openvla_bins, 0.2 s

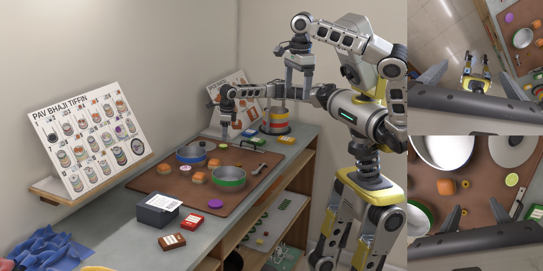R 96 -3 2077, -6 90 44, 11 -43 90, 61. L 295 -144 1441, 0 92 38, -30 -37 88, 110. Base. Camera 928, 0 -92 -38

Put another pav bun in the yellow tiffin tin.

108 155 110 128 147 134 142 128 128 128 128 128 128 255 128 128 128
